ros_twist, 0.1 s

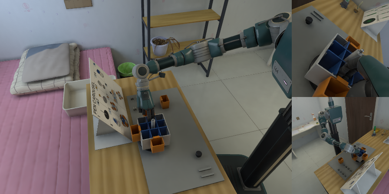R 606 -39 110, 0 0 -100, -23 97 0, 44, tips 15 15 124, 23 73 125, 6 73 125, -10 42 56, -22 42 51. Base. Camera 593 612 884, 3 -71 -71, -100 -2 -2

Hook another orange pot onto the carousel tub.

twist: {linear: {x: 0.003, y: -0.002, z: 0.052}, angular: {x: 0.00, y: 0.00, z: 0.00}}
gripper: {position: 0.046}
thumb: {thumb_x: -0.001, thumb_y: -0.017, thumb_z: 0.001}
index: {index_x: 0.000, index_y: 0.012, index_z: 0.000}
middle: {middle_x: 0.000, middle_y: 0.012, middle_z: 0.001}
ring: {ring_x: 0.000, ring_y: 0.000, ring_z: 0.000}
little: {little_x: 0.000, little_y: 0.000, little_z: 0.000}
cmd_vel: {linear: {x: 0.000, y: 0.000}, angular: {z: 0.00}}
